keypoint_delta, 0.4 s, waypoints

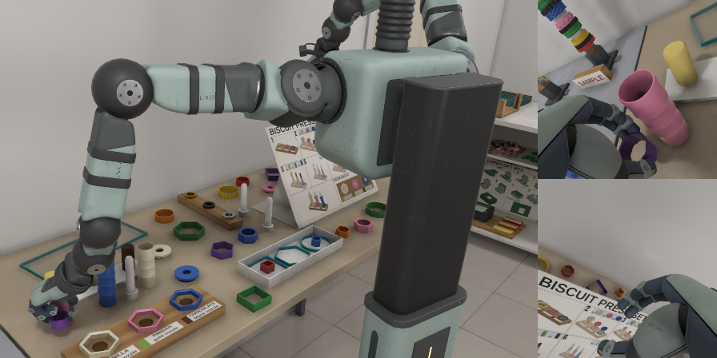R 130 306 1412, 0 100 -1, -31 1 95, 37, tips 13 15 105, 20 64 105, 5 64 105, -9 34 56. L -366 631 816, 1 98 21, 100 -1 -2, 29, tips 13 -16 105, 20 -57 105, 5 -59 105, -8 -35 48. Base. Camera 681, 2 38 93, 100 -5 0

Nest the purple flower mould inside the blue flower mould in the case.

R500500500502500495499500504t500500500i500500500m500500500r500500500 L503425466495500491526499507t501490499i500504499m500505499r500499499 B500500500
